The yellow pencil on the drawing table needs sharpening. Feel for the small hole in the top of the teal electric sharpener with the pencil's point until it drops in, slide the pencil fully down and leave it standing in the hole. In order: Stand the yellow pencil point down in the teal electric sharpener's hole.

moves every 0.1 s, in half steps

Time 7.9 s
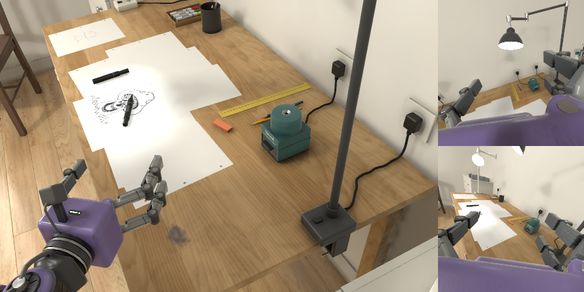C543 R452615367521507597598501479128e361614275 L398558469598507520520498402128e292622478

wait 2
R501502503
R505506512499504504500
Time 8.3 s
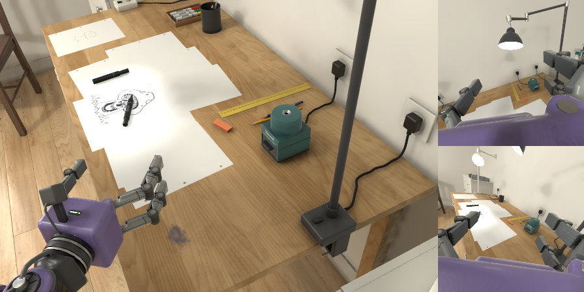C543 R452616368521507597598501479128e361614275 L398558469598507520520498402128e292622478

R510514522500508508500
R517524539500512513500
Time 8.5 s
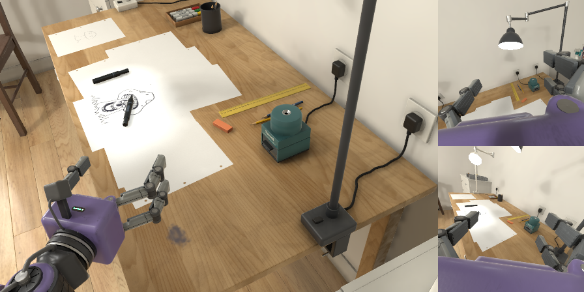C543 R453617370524508597597504476128e362614274 L398558469598507520520498402128e292622478

R525534556499516516500
R529540568499520523500
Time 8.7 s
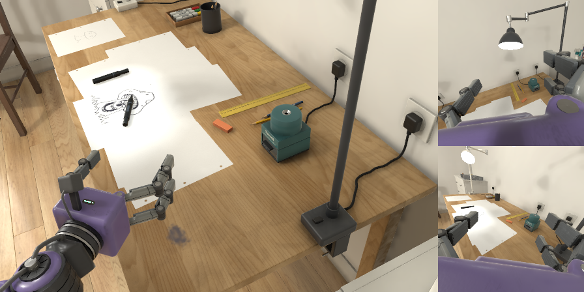C543 R456621376529510595595510470128e366614274 L398558469598507520520498402128e292622478

R533544575499524525500
R534548578499524525500
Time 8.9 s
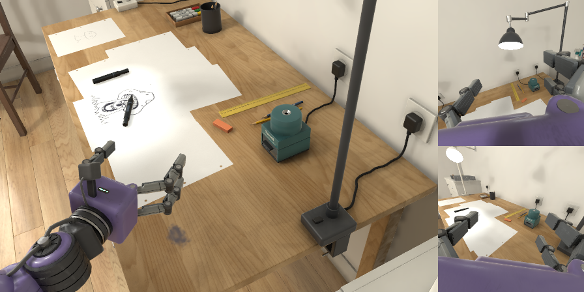C543 R460626384536513592591519462128e375612272 L398558469598507520520498402128e292622478

R534546580499524525500
R534546580498524527500e694414504
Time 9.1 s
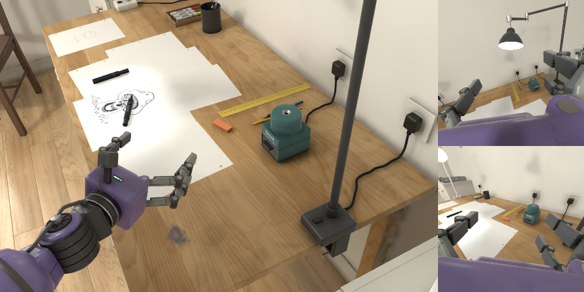C543 R464631393543516589585527455128e392604270 L397558469598507520520498402128e292622478

R534550580498524527487e698438538
R534556578497526529500e683468565
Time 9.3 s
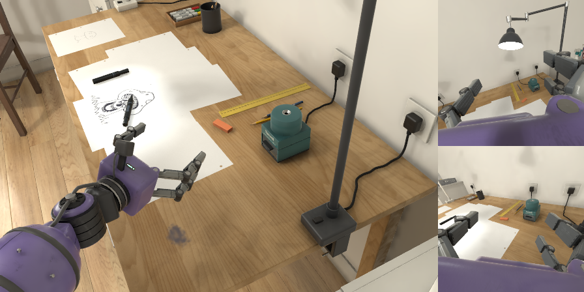C543 R467636402548521585577536447128e413598273 L398558469598507520520498402128e292622478

R534552578498526527476e660496585
R536546578496524526500e634516596
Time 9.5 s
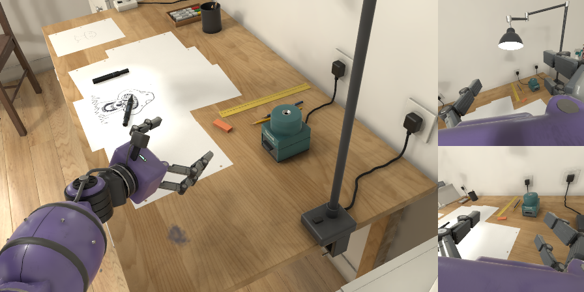C543 R471642411554526580568543440116e430598282 L398558469598507520520498402128e292622478

R537542576496524526476
R540532575496524526500
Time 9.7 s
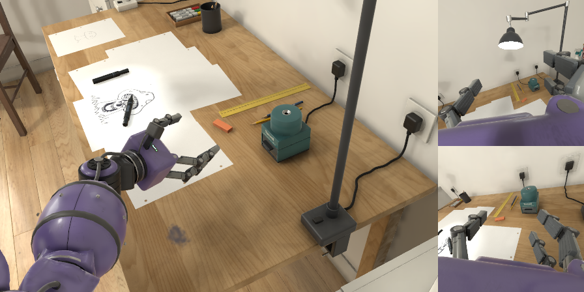C543 R476646419558532575557549434096e442602293 L398558469598507520520498402128e293622478

R544522574498524527485
R549514572498524527500
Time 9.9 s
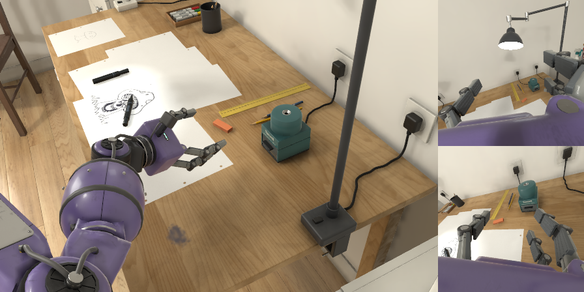C543 R481649428562538569545554429085e452604304 L398558469598507520520498402128e293622478

R550508568498524527485
R550506568498524527500
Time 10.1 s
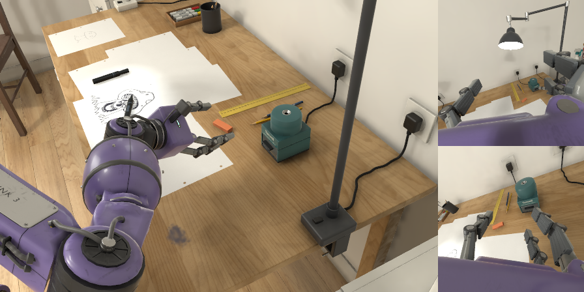C543 R486650435564545563533558425074e458605315 L398558469598507520520498402128e293622478

R550506568498522527486
R552504569498522527500
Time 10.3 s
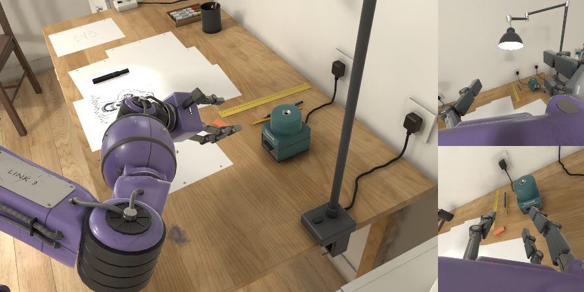C543 R492651443564552557520560422063e464605325 L398558469598507520520498402128e293622478

R552504569499524525486
R550504568501524525500
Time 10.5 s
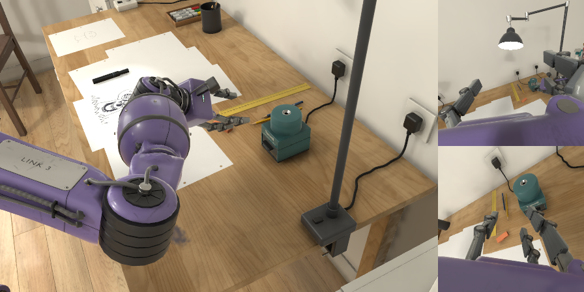C543 R498652450564558550507561421053e467606336 L398558469598507520520498402128e293622478

R550504568500522527487e511526591
R547504565499522525500
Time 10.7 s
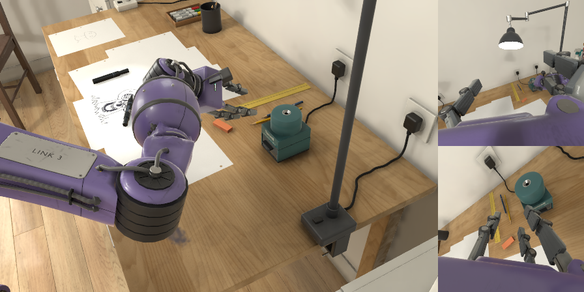C543 R504652458562565545493561421041e469609346 L398558469598507520520498402128e293622478

R544506560499520523500
R535504549500516519500
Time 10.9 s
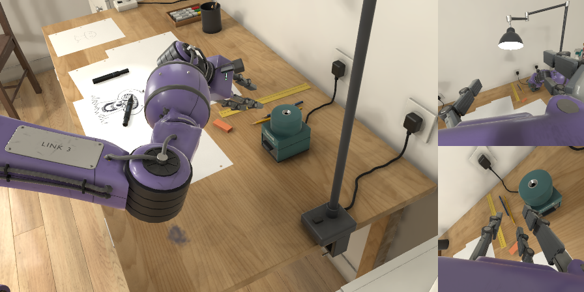C543 R509653465559570539481559422040e469611356 L398558469598507520520498402128e293622478

R525502535500512513500
R512502521500506506500
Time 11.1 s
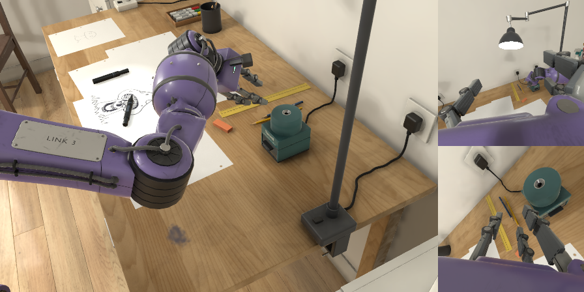C543 R512653469557574536474558423040e469612362 L398558469598507520520498402128e293622478

R507500511501504503500
hold
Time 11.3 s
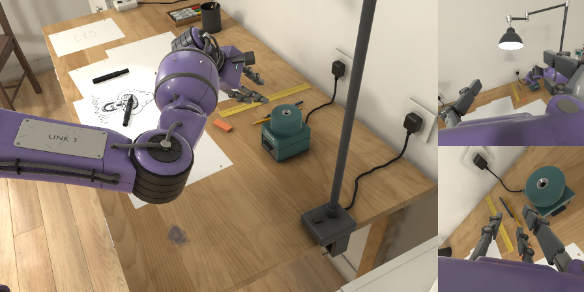C543 R513653470557574535472558423040e469613364 L398558469598507520520498402128e293622478

hold
R500502500
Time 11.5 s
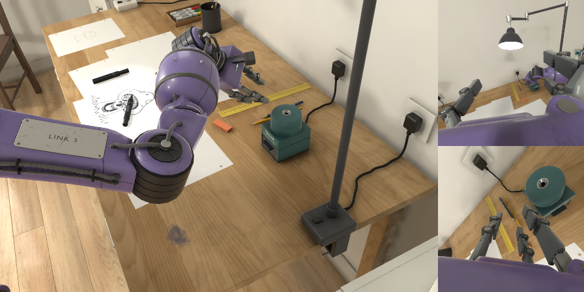C543 R513653470557574536472558423040e469613365 L398558469598507520520498402128e293622478

R501504503502500501500
R506508508503502503500
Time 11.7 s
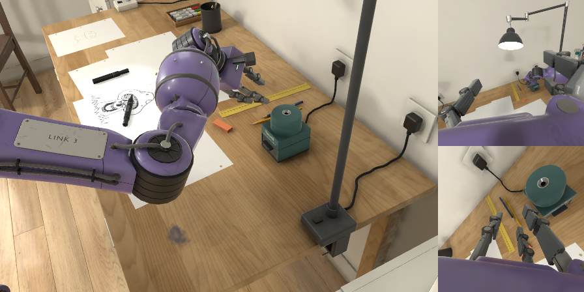C543 R513654470556574536472558424040e468613365 L398558469598507520520498402128e293622478

R518518522507510504500
R530530539512516508500
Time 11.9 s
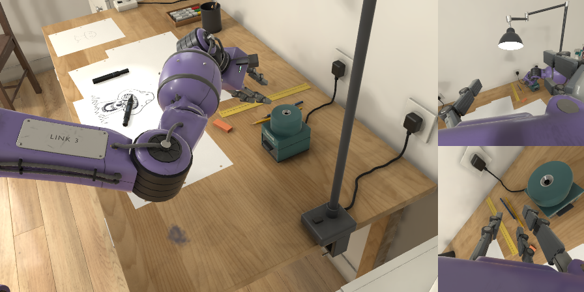C543 R516656474556574536467560427040e468615367 L398558469598507520520498402128e293622478

R538544552516522509500
R546552560520526510500
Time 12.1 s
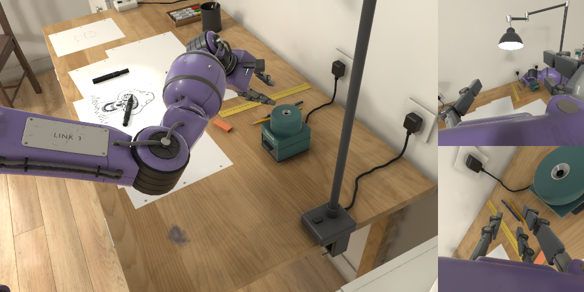C543 R521661480556575535458563435040e465619374 L398558469598507520520498402128e293622478

R549556564521528513500
R547554563521528513500
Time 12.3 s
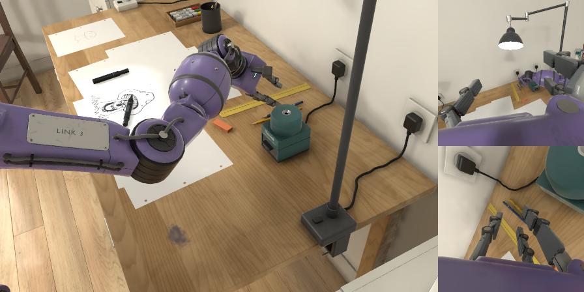C543 R526668487556575535448565445040e462622384 L398558469598507520520498402128e293622478

R543552557520526510500
R535552549518522510500
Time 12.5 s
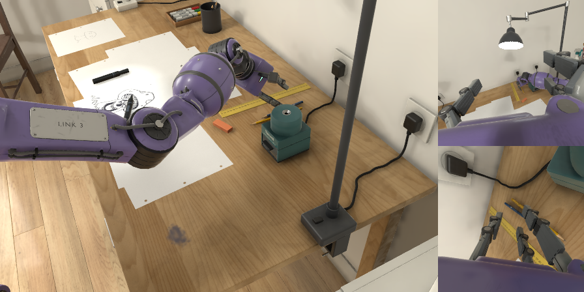C543 R531673493556575535440566455040e458623394 L398558469598507520520498402128e293622478

R522548530511514505500
R508542513506508502500
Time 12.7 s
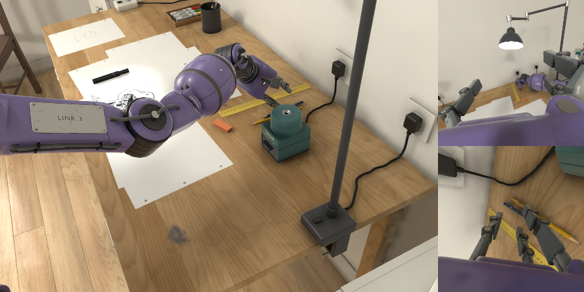C543 R533679495556575535437566459040e455623401 L398558469598507520520498402128e293622478

R497530501
R487520494
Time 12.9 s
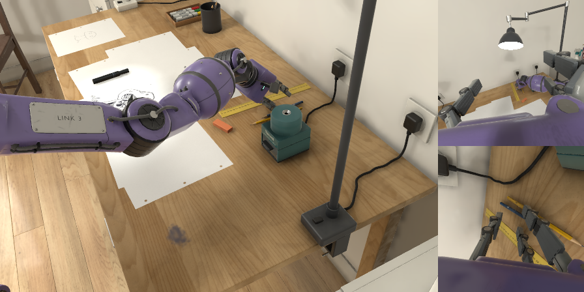C543 R532681495557574535437567461039e453624403 L398558469598507520520498402128e293622478

R474512483
R460508475
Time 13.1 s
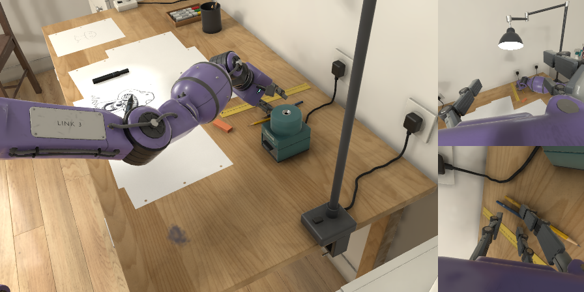C543 R528682494557574535437567461038e453626399 L398558469598507520520498402128e293622478

R449504468
R444502466
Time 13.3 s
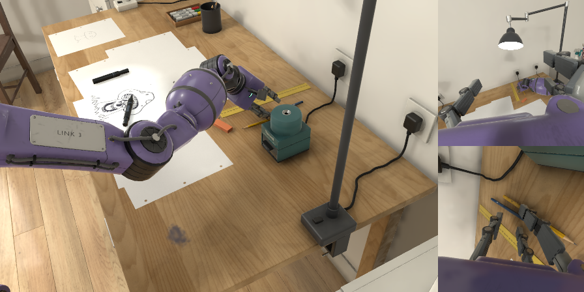C543 R522682490557574535437567461038e454630392 L398558469598507519520498402128e293622478

R441502467
R441502469
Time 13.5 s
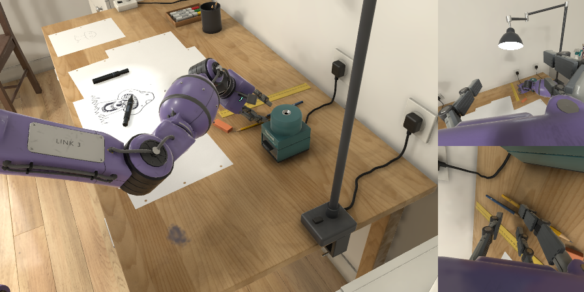C543 R516682486557574536437567461038e455633386 L398558469598507519520498402128e293622478

R441502469
R442500471
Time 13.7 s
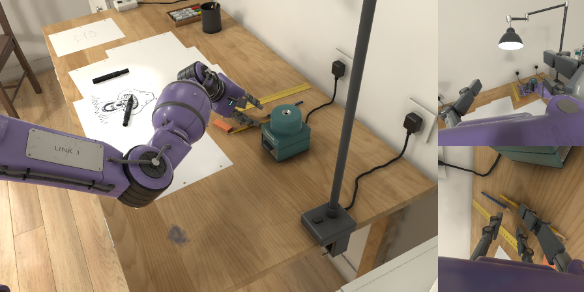C543 R509682483557574536437567461038e454635380 L398558469598507519520498402128e293622478

R449494476
R458488481500500500497
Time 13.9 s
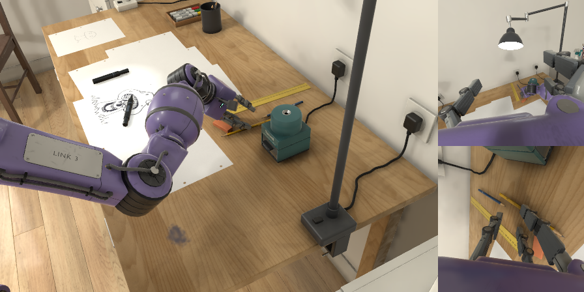C543 R504682481557574536437567461039e454637377 L398558469598507520520498402128e293622478

R474474488497498501500
R490462493496494501495
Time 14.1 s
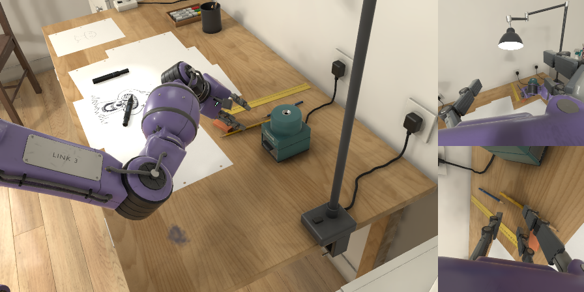C543 R501678480556575536438567459039e455636374 L398558469598507520520498402128e293622478

R499464497493486502500
R501478496488480505496
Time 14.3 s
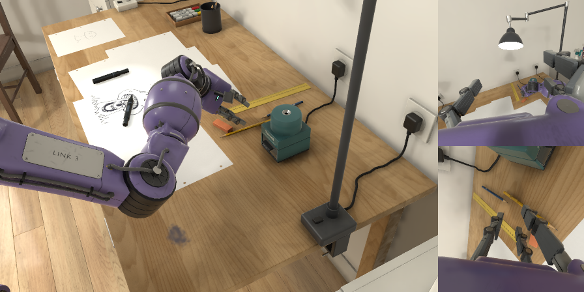C543 R501675479553576537440565453033e457634373 L398558469598507520520498402128e293622478

R504490495486474506500
R504500495484470505500
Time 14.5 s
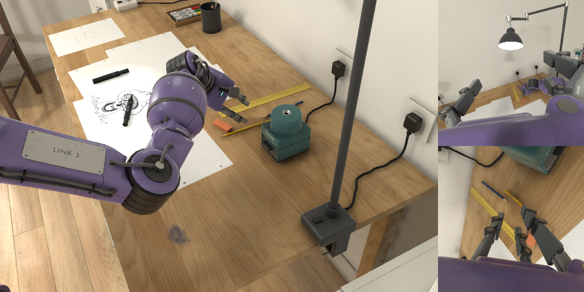C543 R502674479548580537444560443033e459630373 L398558469598507520520498402128e293622478

R504504495481468507500
R504502495481466507495
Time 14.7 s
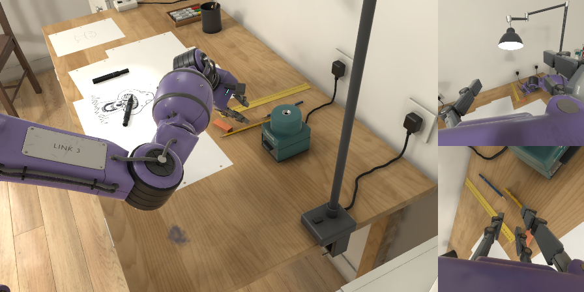C543 R502675478541583537450554432031e461627372 L398558469598507520520498402128e293622478

R504502493481466507500
R502502492481468507500
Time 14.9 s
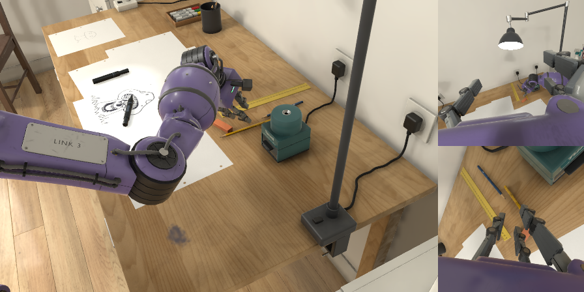C543 R502675477534587536458548423028e463624373 L398558469598507520520498402128e293622478

R502502494482468505500
R504502493482468505495
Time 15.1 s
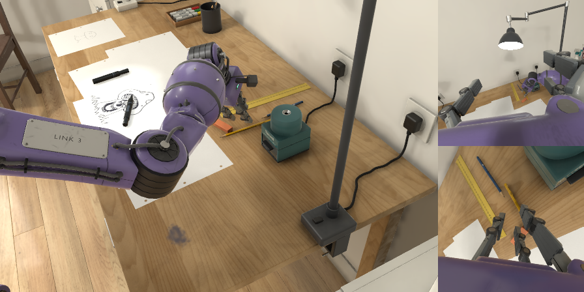C543 R503675477528590533468542415026e464621374 L398558469598507520520498402128e293622478

R504502493481468507500
R504502493481468507500
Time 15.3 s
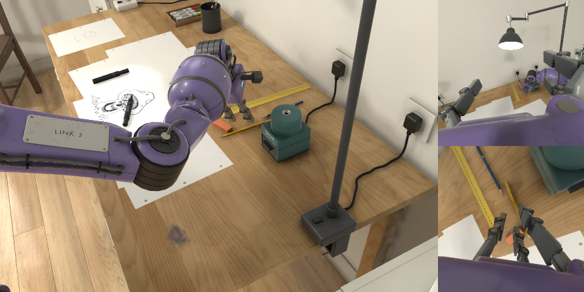C543 R503675476522593530477534409023e465618376 L398558469598507520520498402128e293622478

R502502492481468507500
R502502492482468505496
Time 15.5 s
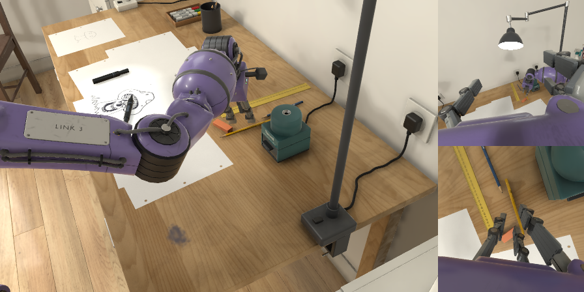C543 R503676475516595525488527405021e466616379 L398558469598507520520498402128e293622478

R504502495482468505500
R502504492481468507500
